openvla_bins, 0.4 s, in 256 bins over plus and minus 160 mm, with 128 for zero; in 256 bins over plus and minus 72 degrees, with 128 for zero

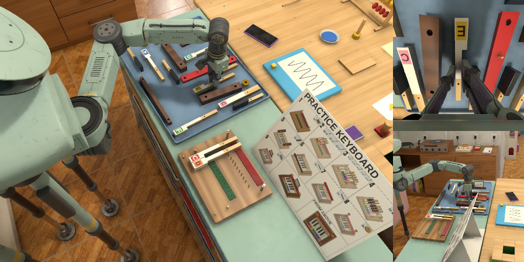R 73 -198 1251, 0 51 86, -51 -74 44, 12. Base. Camera 1012, 0 -51 -86

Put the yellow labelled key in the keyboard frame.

128 124 120 128 128 128 0 128 128 128
